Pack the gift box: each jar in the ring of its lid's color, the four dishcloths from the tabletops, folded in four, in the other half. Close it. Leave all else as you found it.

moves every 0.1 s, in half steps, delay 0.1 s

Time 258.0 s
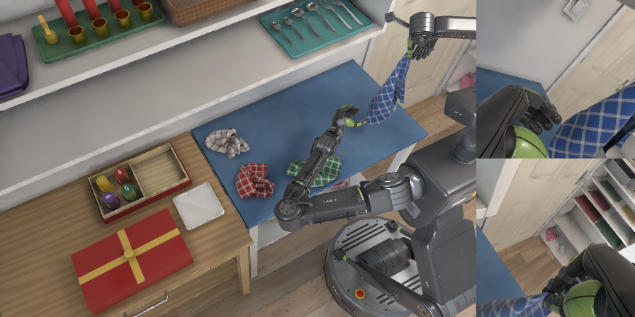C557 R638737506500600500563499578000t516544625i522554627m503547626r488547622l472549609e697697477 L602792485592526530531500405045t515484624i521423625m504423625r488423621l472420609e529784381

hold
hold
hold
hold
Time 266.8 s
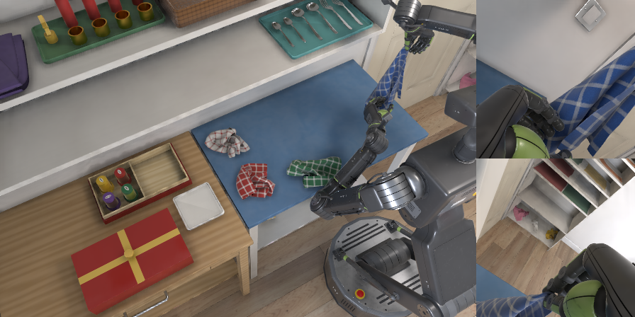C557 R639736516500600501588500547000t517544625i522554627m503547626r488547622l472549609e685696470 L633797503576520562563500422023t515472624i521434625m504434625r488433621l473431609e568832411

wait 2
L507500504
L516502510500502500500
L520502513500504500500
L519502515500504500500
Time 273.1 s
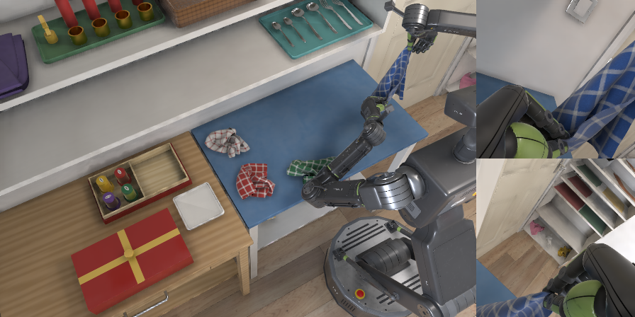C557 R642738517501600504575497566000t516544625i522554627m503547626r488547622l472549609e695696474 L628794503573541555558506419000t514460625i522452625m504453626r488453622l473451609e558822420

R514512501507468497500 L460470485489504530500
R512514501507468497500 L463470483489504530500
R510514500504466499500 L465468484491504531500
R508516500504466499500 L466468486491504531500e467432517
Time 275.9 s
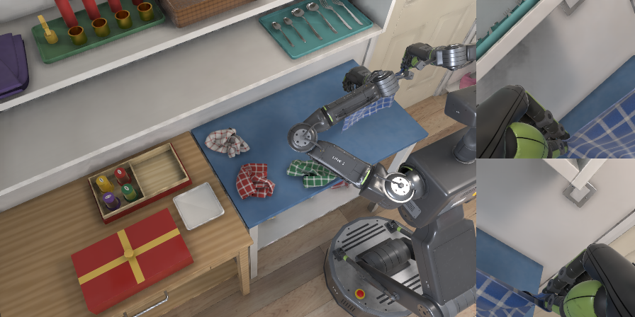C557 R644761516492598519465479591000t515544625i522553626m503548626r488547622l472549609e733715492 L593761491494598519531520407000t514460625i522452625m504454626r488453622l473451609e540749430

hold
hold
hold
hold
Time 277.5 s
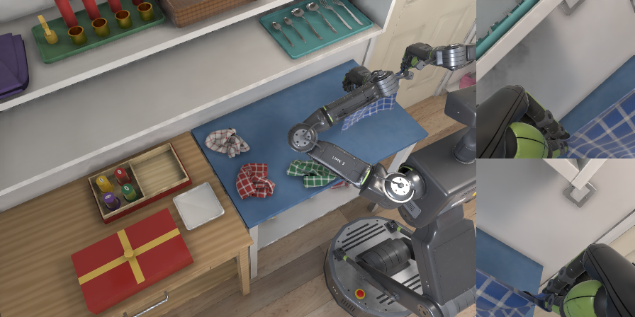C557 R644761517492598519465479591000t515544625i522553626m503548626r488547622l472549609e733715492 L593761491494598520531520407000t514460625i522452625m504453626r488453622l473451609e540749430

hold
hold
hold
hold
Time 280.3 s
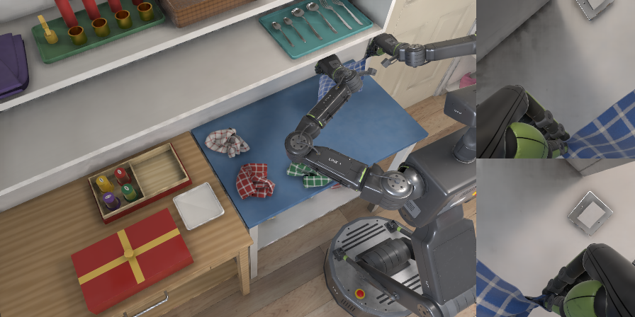C557 R624778556480589542461454580000t515543625i522552626m503548626r488547622l472549609e719730507 L574779532486588544528547416000t514460625i522452625m504454626r488453622l473451609e540767433

R500498498502500500500
hold
hold
hold
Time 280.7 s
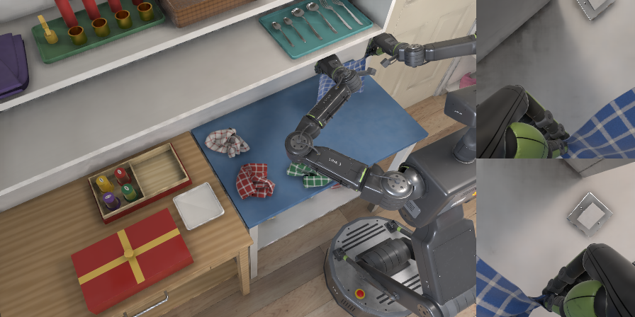C557 R624778556480588542461453579000t515543625i522552626m503548626r488547622l472549609e718730508 L574778532485588545528547416000t514460625i522452625m504454626r488453622l473451609e540767433

L500498498
R501496496
R499496496 L500498498
hold
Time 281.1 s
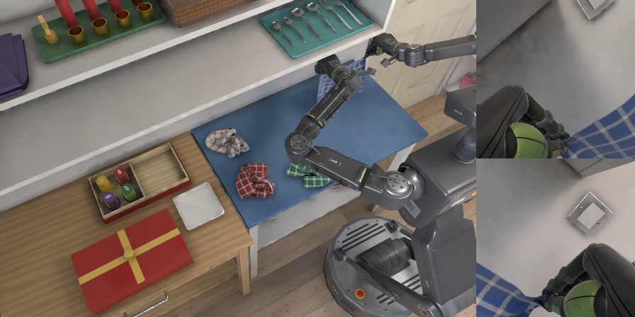C557 R624778556480588542461453579000t515543625i522552626m503548626r488547622l472549609e718730508 L574778532485588545528547416000t514460625i522452625m504454626r488453622l473451609e540767433

hold
hold
R504512491 L504512491
R508526483 L508526481
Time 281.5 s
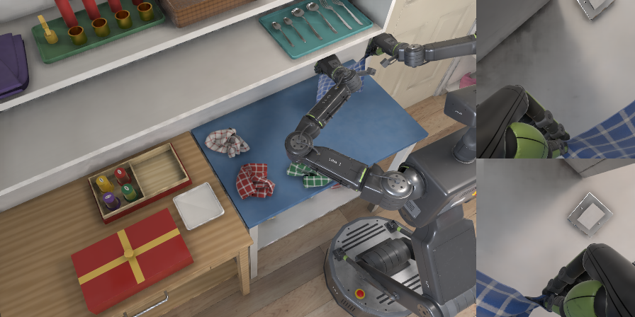C557 R624778556480588542461453579000t515543625i522552626m503548626r488547622l472549609e718730508 L574778532485588545528547416000t514460625i522452625m504454626r488453622l473451609e540767433

R512536476e503510505 L512536476
R515540473 L513540472
R515542469 L515542469e493518486
R515542469498500500500 L516542467498500500500
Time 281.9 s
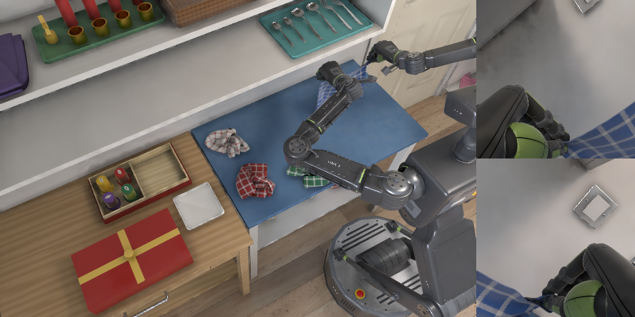C557 R626786552480588543461453579000t515543625i522552626m503548626r488547622l472549609e719732509 L576786528485588545528547416000t514460625i522452625m504454626r488453622l473451609e538771431

R518538467496500499500 L516536467496500499500
R518536465495500497500 L516536465494500499500
R517534463495500497500 L519534463495500497500
R517534461493500496500 L519534461493500496500
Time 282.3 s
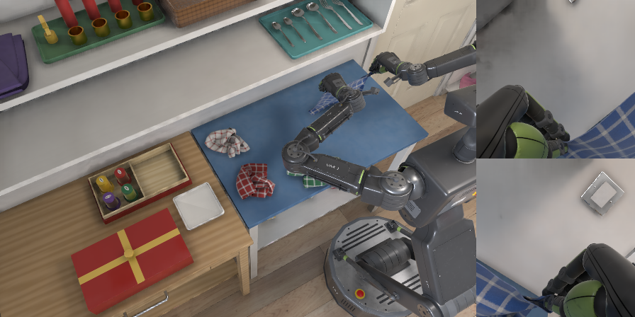C557 R629795545480589541461455580000t515543625i522552626m503548626r488547622l472549609e721736510 L579794521486589543528545415000t514460625i522452625m504454626r488453622l473451609e537775428

R519532461495500497500 L519532461492500498500
R519532461495500497500 L517534461494500499500
R519534461495500497500 L517532461494500499500e498510491
R519534463495500497500 L519532461494500499500e499510494
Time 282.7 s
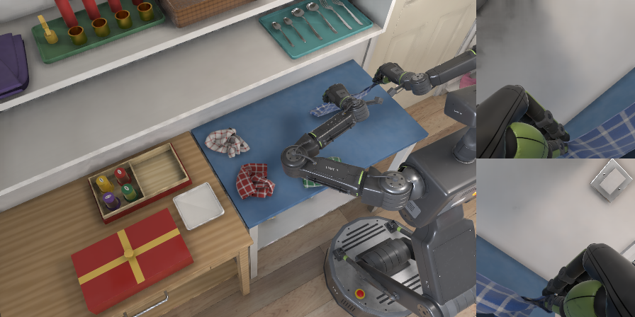C557 R633802537482591537460459582000t515543625i522552626m503548626r488547622l472549609e722738511 L584802513487591539529541413000t514460625i522452625m504454626r488453622l473451609e536779426

R517532461495500497500 L519532461494500499500e499512494
R517532461495500497500 L519532463494500499500e499514494
R519530461495500497500 L519530461492500498500
R519530461493500496500 L520530459492500498500
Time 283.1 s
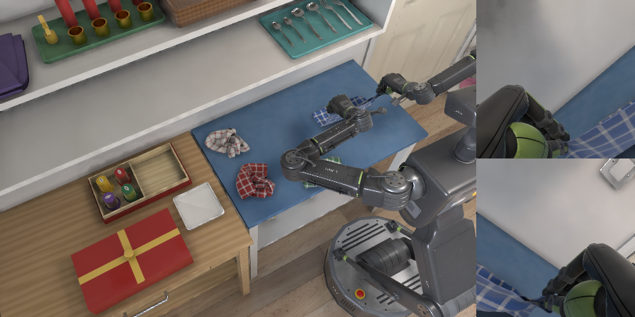C557 R637809530484593534459463583000t515544625i522552626m503548626r488547622l472549609e722741512 L587809506488593535529537412000t514460625i522452625m504454626r488453622l473451609e536781424

R520528459489500495500e498506501 L518530459489500495500
R520528459487500495500e498502501 L519526461487500495500
R520526459485500492500 L520524459484500496500
R520524459485500492500 L520524459484500496500
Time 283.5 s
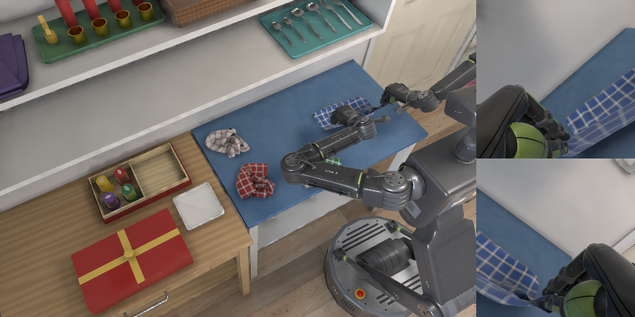C557 R641816521487596526458471586000t515544625i522552626m503548626r488547622l472549609e721743512 L592816496491596528530529409000t514460625i522452625m504453626r488453622l473451609e536784423

R519524461485500492500 L520524459485500494500
R517522463487500493500 L519520463485500494500
R513516470489500495500 L515516471488500497500
R509510479493500496500 L509512479492500498500
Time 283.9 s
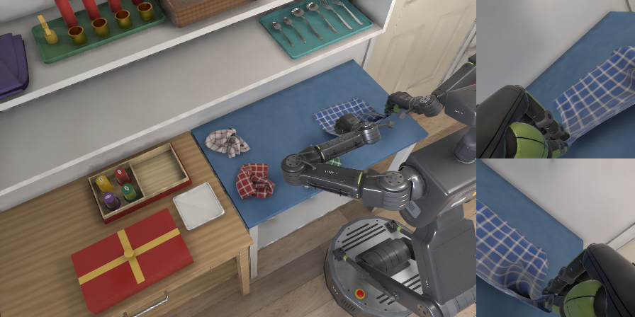C557 R646822512493598516457482589000t515544625i522553626m503548626r488547622l472549609e721744513 L596822488495598517531518407000t514460625i522452625m504453626r488453622l473451609e537787423

R507504489
L501500496
R500498498
hold
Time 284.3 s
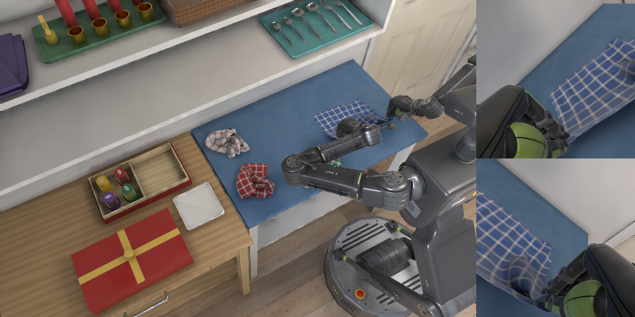C557 R647824509494599513457486589000t515544625i522553626m503548626r488547622l472549609e721745513 L597824485496599513531514406000t514460625i522452625m504453626r488453622l473451609e538788423

B499500500
B490500500
B477500500
B468500500
B470500499
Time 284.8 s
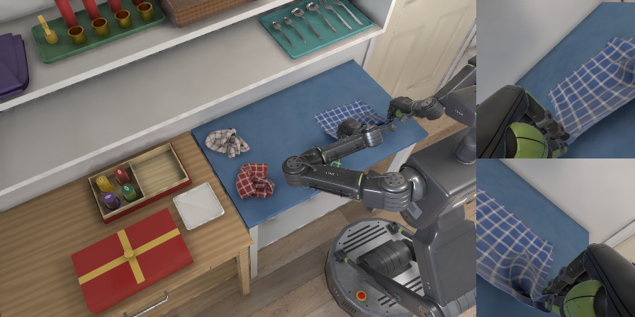C557 R648824507495599512457487589000t515544625i522553626m503548626r488547622l472549609e723745509 L598825482496599513531513406000t514460625i522452625m504453626r488453622l473451609e540788419

B482500499
hold
hold
hold
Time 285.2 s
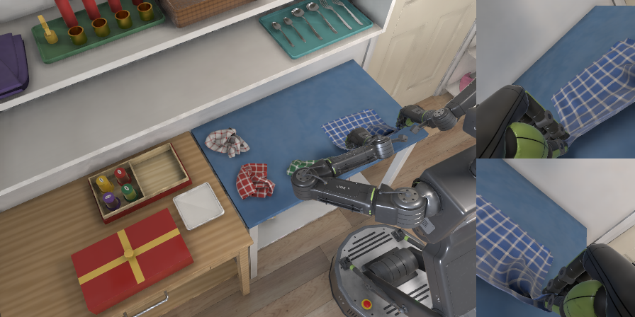C557 R654823496494599514457485589000t515544625i522553626m503548626r488547622l472549609e727745501 L604823472495599514531515406000t514460625i522452625m504453626r488453622l473451609e543788412

hold
hold
hold
hold
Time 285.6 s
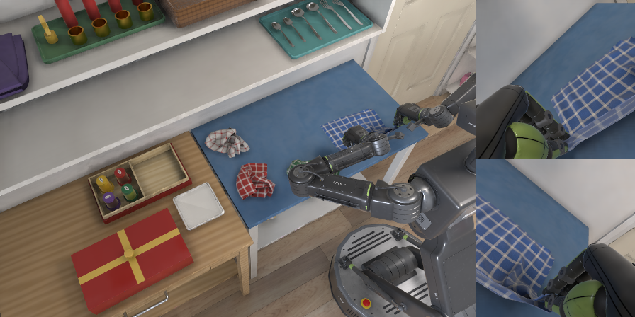C557 R652824498494599513457486589000t515544625i522553626m503548626r488547622l472549609e726745502 L603824474496599513531514406000t514460625i522452625m504453626r488453622l473451609e543788412

hold
hold
hold
hold
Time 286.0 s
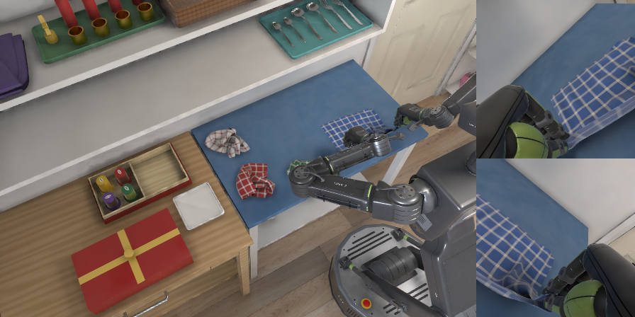C557 R652824498494599513457486589000t515544625i522553626m503548626r488547622l472549609e726745502 L603824474496599513531514406000t514460625i522452625m504453626r488453622l473451609e543788412

hold
hold
hold
hold
R496494507 L495494511
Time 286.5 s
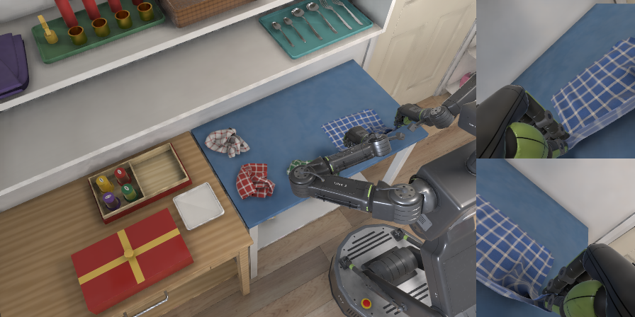C557 R653824498494599513457486589000t515544625i522553626m503548626r488547622l472549609e726745502 L603824474496599513531514406000t514460625i522452625m504453626r488453622l473451609e543788412

R492490517498500500500 L488490524498502500500
R489486522 L485486531498504500500
R488486526496498499500 L482486535498504500500
R487488528 L482490535496502499500
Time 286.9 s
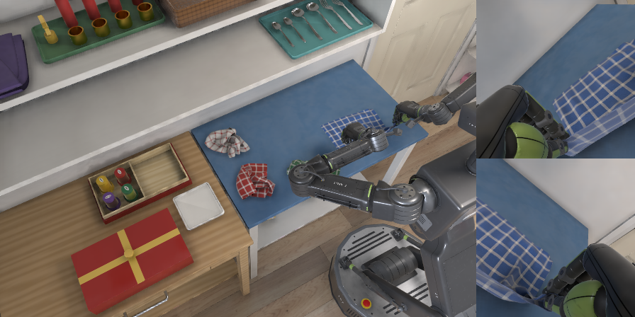C557 R651822501495599512457487589000t515544625i522553626m503548626r488547622l472549609e727744501 L601822478496599512530513405000t514460625i522452625m504453626r488453622l473451609e543786412

R487492530498500500500 L481492537496502499500
R486496532497500497500 L481496539496502499500
R484500533497500497500 L481500539
R484504535496500499500 L483504537496500499500
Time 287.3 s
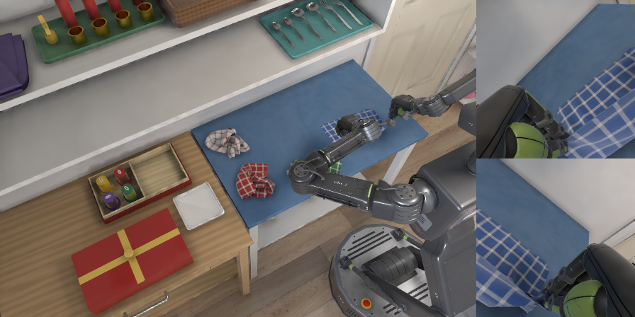C557 R648821508496600509456490589000t515544625i522553626m503548626r488547622l472549609e728742501 L596821487497600509528510405000t514460625i522452625m504453626r488453622l473451609e543784414

R484508535496500499500 L483506537496500499500e505492513
R484510535497500497500 L483510537496500499500
R484512535495500497500 L484512535496500499500
R484514535494500499500e481502504 L484514533495500497500
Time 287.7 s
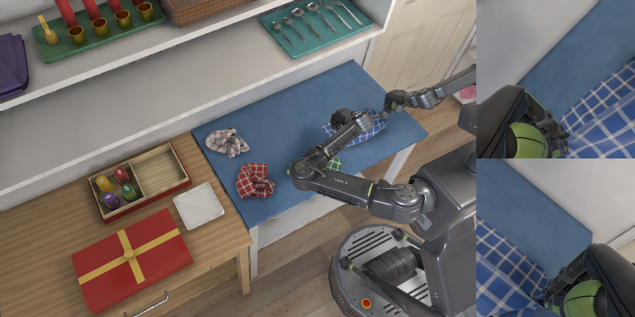C557 R644823516498600506456494590000t515544625i522553626m503548626r488547622l472549609e725743502 L592823495498600506528506404000t514460625i522452625m504453626r488453622l473451609e544783416

R484516535496500499500 L486516534495500497500
R485520531497500497500 L486520534496500499500
R487524530495500497500 L486524532496500499500
R487526530494500499500 L487526530494500499500
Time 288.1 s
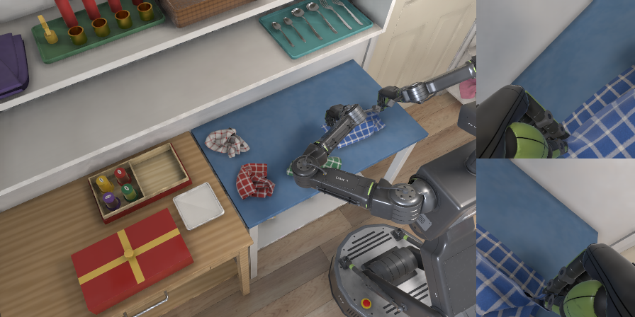C557 R641827524499600502456498590000t515544625i522553626m503548626r488547622l472549609e721744503 L589827503500600502528502404000t514460625i522452625m504453626r488453622l473451609e546784420

R489526528496500499500e486528509 L489528528494500499500
R490528526497500497500e489536510 L490528524496500499500
R488530524495500497500e484534509 L491530522496500499500
R489532520 L491534521496500499500
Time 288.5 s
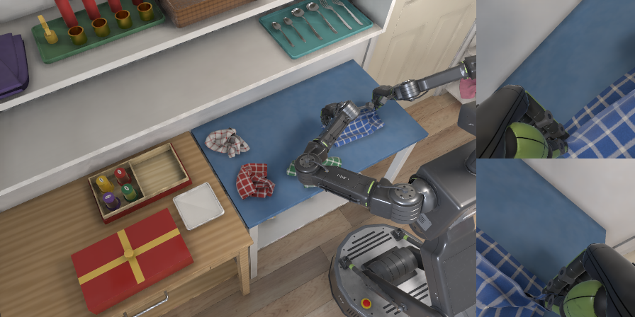C557 R638833530501600498456503590000t515544625i522553626m503548626r488547622l472549609e717750504 L586833509501600497528497404000t514460625i522452625m504453626r488453622l473451609e549786423

R492532517496500499500 L492532517496500499500
R495526513 L493526513
R496518507498500500500 L498518508498500500500
R500508502 L500508502
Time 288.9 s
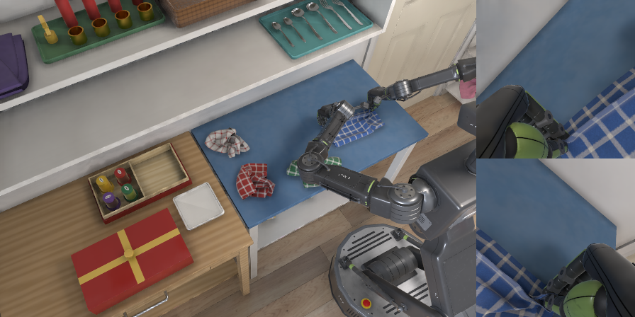C557 R636841534503600494456507590000t515544625i522553626m503548626r488547622l472549609e714755505 L584840513502600494528494404000t514460625i522452625m504453626r488453622l473451609e552789426

hold
R500498498 L500498498
hold
R500498500 L500498500
R499500504495500497500 L497500503494500499500
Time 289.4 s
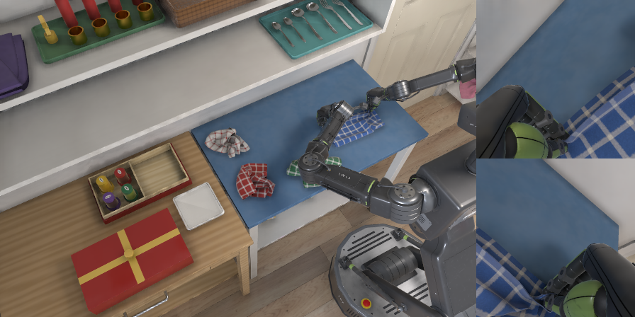C557 R636842535503600494456507590000t515544625i522553626m503548626r488547622l472549609e713756506 L584842513502600493528493404000t514460625i522452625m504453626r488453622l473451609e552789426

R498500510487500493500 L496500507486500497500
R495500513485500492500 L496500509484500496500
R495502511485500492500 L496502507484500496500
R498502510487500493500 L496500507484500496500
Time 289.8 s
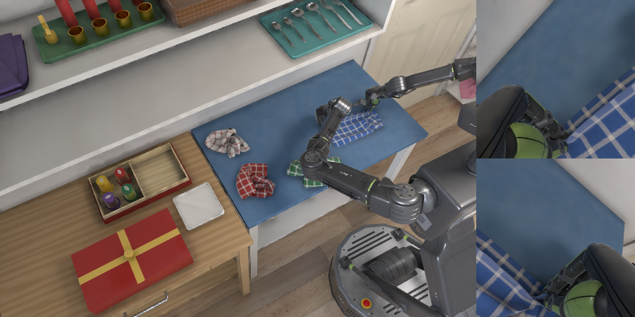C557 R636842537507599487457515589000t515544625i522553626m503548626r488547622l472549609e710756506 L584842515504599486528485405000t514459625i522452625m504453626r488453622l473451609e555788429

R496500507489500495500 L497500505486500497500
R499498504493500496500
L500498500
hold
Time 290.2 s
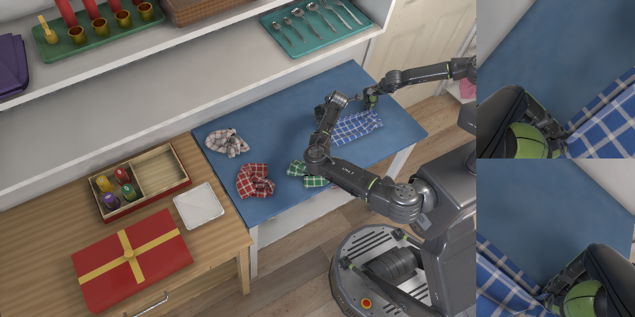C557 R635843538511597478457524587000t515544625i522553627m503548626r488547622l472549609e707757506 L583843516506597477527476407000t514459625i522452625m504453626r488453622l473451609e558787433

hold
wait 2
Rt501512495i498491496m501497497r500502500l500501500 Lt502486495i498506498m500502498r500498500l499498500
Rt501499499i499501499m501507499r500508500l498508501 Lt501498497i499493501m500492499r499489501l498492501
R500498498t500485500i499512500m501514500r499518501l499518501 Lt501512499i500484501m500483500r499483501l498481501
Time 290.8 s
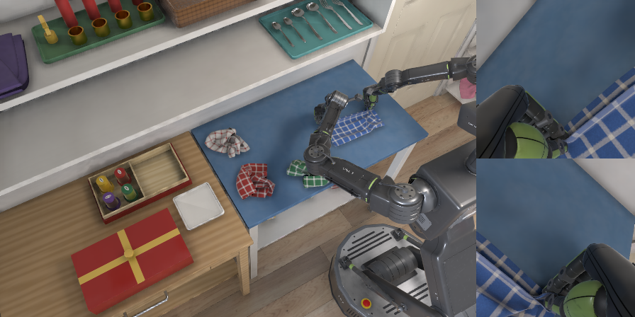C557 R635843538511597478457524587000t515545624i522554627m503549626r488548622l472550609e707757506 L583843516506597477527476407000t514459625i522451625m504452626r488452622l472450609e558787433

Rt500479501i499515500m501516500r500519500l500520500 Lt501516500i500480501m500480500r500483500l500482500
Rt500480500i499515499m500515499r500514500l502514499 Lt501517501i499483499m500484500r501490499
Rt500490500i500507499m500509500r501508499l501507499 Lt500509501i499490499m500492500r501492499l501493499
Ri500502499l501503500 Lt500503500i500497499
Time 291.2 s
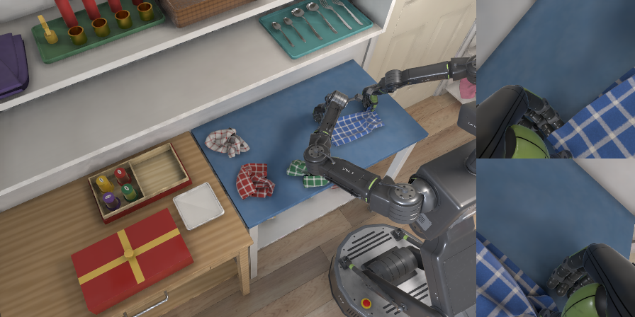C557 R635843538511597478457524587028t515525624i521569626m504567625r487568622l472570609e707757506 L583843516506597477527476407028t515475625i521432626m504432625r487435622l472432610e558787433

Ll501497500
hold
hold
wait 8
R502484500503500503500 L497484497504500501500e493488496
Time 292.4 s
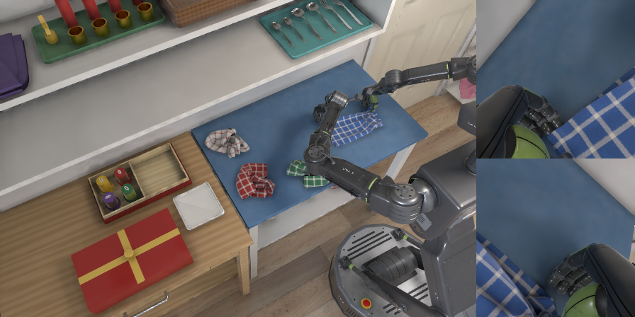C557 R635843538511597478457524587031t515524624i521569625m504569626r488570621l473572610e707757506 L583843516506597477527476407030t515476624i521431625m504431625r488430621l473428609e558787433

R505468505509500504500 L492468498510500502500
R510456502513500505500 L493454496514498503500
R513454497513498507500 L497452493514500503500
R519454488509494506500 L504456491512506503500
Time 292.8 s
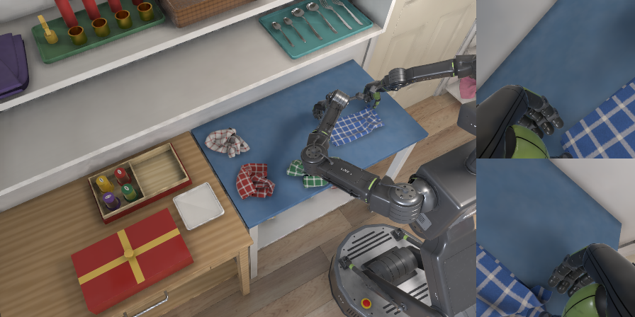C557 R636837539508599485457517589031t515524624i521569625m504569626r488570621l473572610e710754505 L582836516505599484528483405030t515476624i521431625m504431625r488430621l473428609e555785431

R523458481507490504500e537472492 L509464488508510502500
R526460477507490504500e539472491 L513470487508510502500
R527462473505488503500 L513472487506512499500
R528464469505488503500 L514472485506512499500
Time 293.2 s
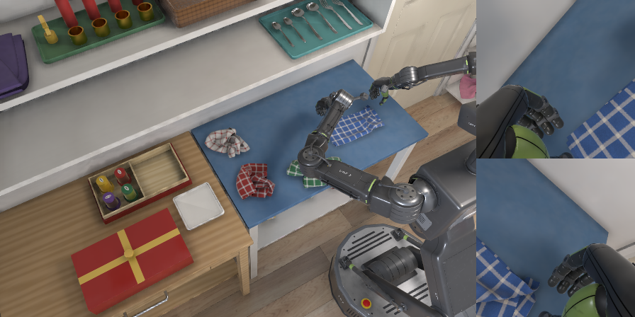C557 R641828536505600491450510586031t515524624i521569625m504569626r488570621l473572610e719748504 L584829514502600490522490403030t515476624i521431625m504431625r488430621l473428609e552782428

R528466469503488503500 L514472485506510501500
R528466469503490503500 L516472485506510501500
R528464469505490503500 L518474484506512501500
R528466469505488503500 L518474484506512499500
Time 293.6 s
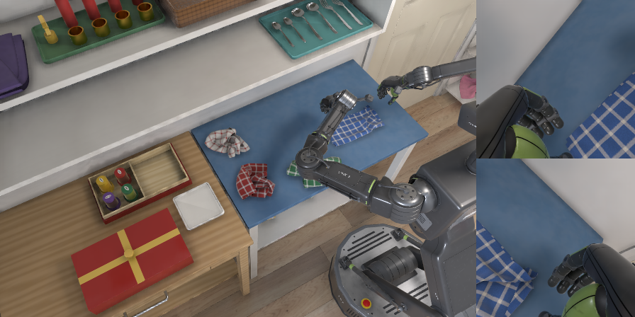C557 R647821530503600495443506582031t515524624i521569625m504569626r488570621l473572610e730745501 L587824512501600495513495401030t515476624i521431625m504431625r488430621l473428609e549781425

R527466471503488503500 L516472483504510499500
R525468473503490503500 L514474485504510501500
R522470474504492501500 L513476487504510501500
R517476479504492501500 L511482488504508501500
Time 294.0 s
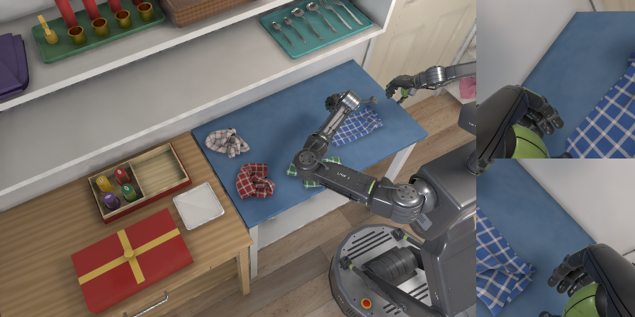C557 R652814524501600499437501577031t515524624i521569625m504569626r488570621l473572610e740743497 L590818509500600498505498400030t515476624i521431625m504431625r488430621l473428609e547780423

R512484484 L508486492
R506492491 L503492497502502500500
hold
hold
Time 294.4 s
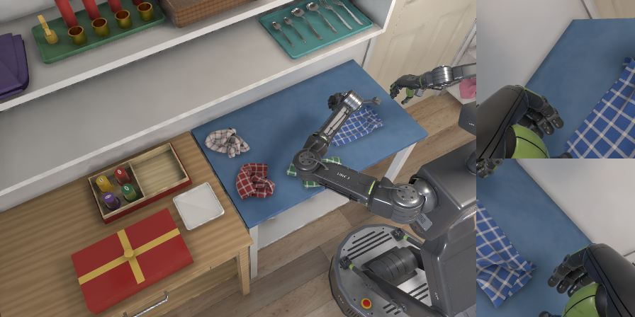C557 R655812522500600500434500576031t515524624i521569625m504569626r488570621l473572610e744743495 L592816508500600500503500400030t515476624i521431625m504431625r488430621l473428609e547779423

hold
hold
L501498496
L505500497500506500500t500512500i500488500m500488500r500488500l500488500
L510504500500514500500t500513500i500487500m500487500r500487500l500489500
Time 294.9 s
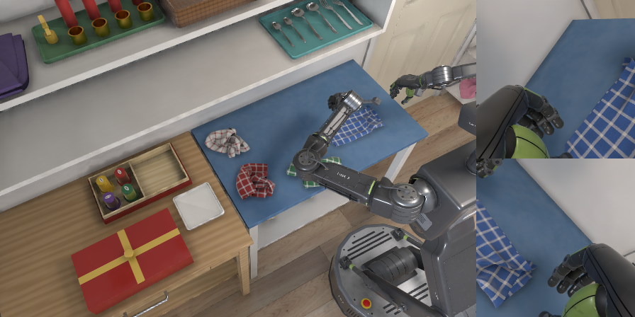C557 R655812522500600500434500576031t515524624i521569625m504569626r488570621l473572610e744743495 L592816508500600500502500400031t515476624i521430625m504430626r488430621l473428609e547779423

L516508504500522498500
L519510505500530498500l500496499e501500502
L521510505502532500500
L521510505502532500500
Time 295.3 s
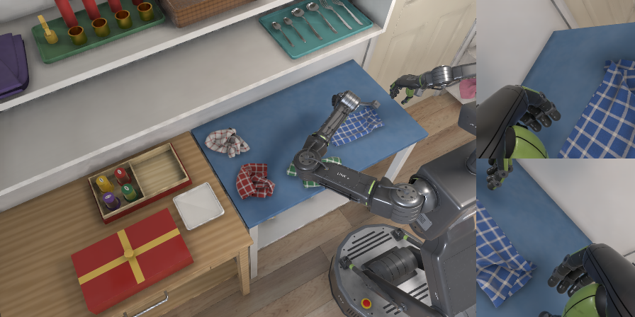C557 R655812522501600500434500576031t515524624i521569625m504569626r488570621l473572610e744743495 L595819509500600500483500401056t515488624i521418625m504418626r488418621l473416609e547779423

L521512505502532499500
L521510505502534499500
L521510505500534500500
L521510505500532500500
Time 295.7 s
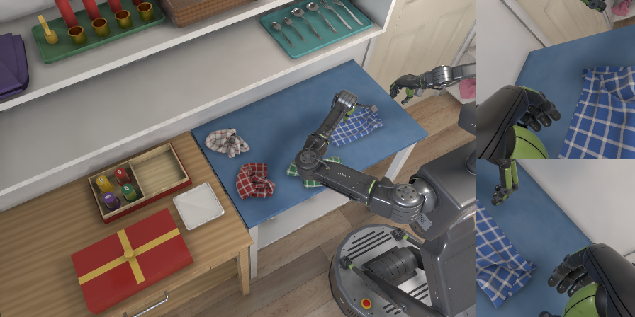C557 R655812522500600500434500576031t515524624i521569625m504569626r488570621l473572610e744743495 L600821510501600501463501407056t515489624i521418625m504418626r488417621l473415609e549781425

L522512503502532499500
L522512503502534499500
L520512503500534500500
L518512504500534500500
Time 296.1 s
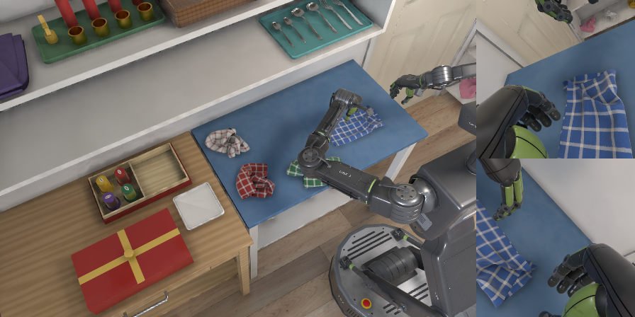C557 R655812522500600500434500576031t515524624i521569625m504569626r488570621l473572610e744743495 L605824512501600501438502421056t515489624i521418625m504418626r488417621l473415609e552783428

L519516505502534500500
L523520505502532500500
L523524505500532500500
L523526505500534500500
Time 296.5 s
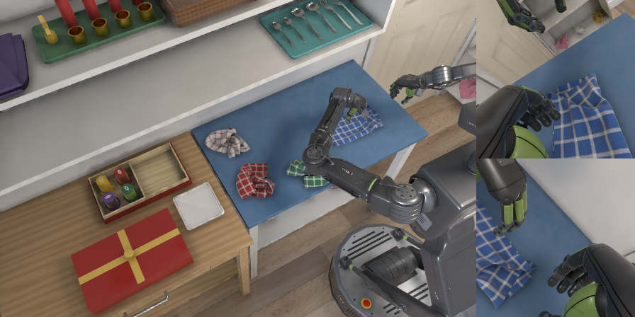C557 R655812522500600500434500576031t515524624i521569625m504569626r488570621l473572610e744743495 L610829514501600501421502439056t515489624i521418625m504418626r488417621l473415609e556786432

L519528505500532500500
L516530504502532500500
L512530501502526500500
L510534500500514500500
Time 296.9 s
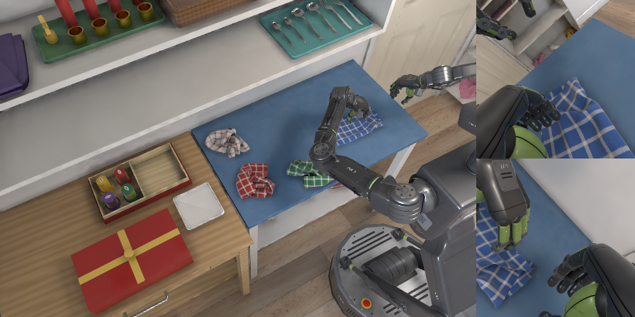C557 R655812522500600500434500576031t515524624i521569625m504569626r488570621l473572610e744743495 L614835515502600501408502460056t515489624i521418625m504418626r488417621l473415609e563789437

L506534499500506500500
L502528499e508508502
L498514500
hold
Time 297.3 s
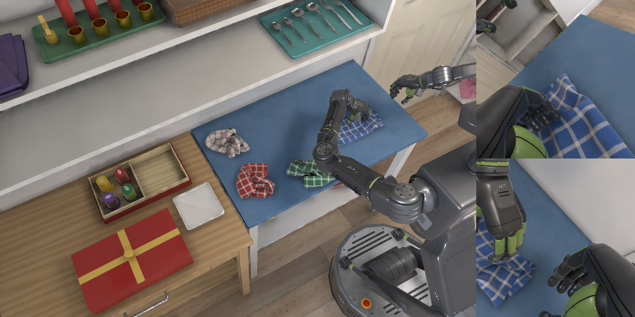C557 R655812522500600500434500576031t515524624i521569625m504569626r488570621l473572610e744743495 L615842516502600501407502464056t515489624i521418625m504418626r488417621l473415609e567792439

hold
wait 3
L497496495
hold
hold
